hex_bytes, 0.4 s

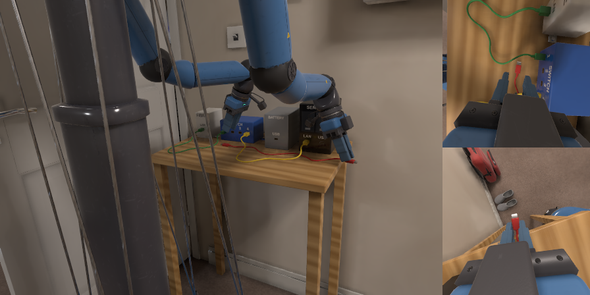R 360 338 892, 30 92 -27, -67 0 -74, 15. L 14 287 1133, -33 91 24, 59 0 81, 33. Base. Camera 369, -2 31 95, 100 6 0

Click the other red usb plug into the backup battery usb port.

9477BA88A800800800FFF7E07F58187F880381BA73800800800
